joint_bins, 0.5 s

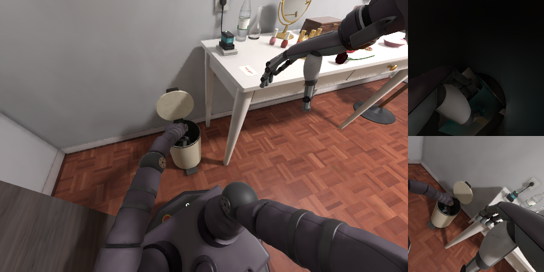R joints 15 -48 3 101 -6 86 -21, 179 -404 839, 0 0 -100, 100 0 0, 114, tips 15 -24 137, 21 109 141, 4 109 141, -13 110 136, -28 111 118. L joints -32 99 5 34 -7 49 -16, 569 -243 170, -40 19 -90, -47 80 38, 0, tips 15 -35 139, 21 -50 140, 5 -47 140, -12 -45 135, -27 -47 121. Torso joints 22. Camera 34 -44 1060, 52 -34 -78, -56 -83 0

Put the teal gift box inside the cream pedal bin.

128 128 128 128 128 128 128 255 128 128 128 128 128 128 128 128 128 128 128 128 128 128 128 125 111 125 146 132 127 130 112 128 154 129 128 103 129 128 107 129 127 105 129 128 105 128 128
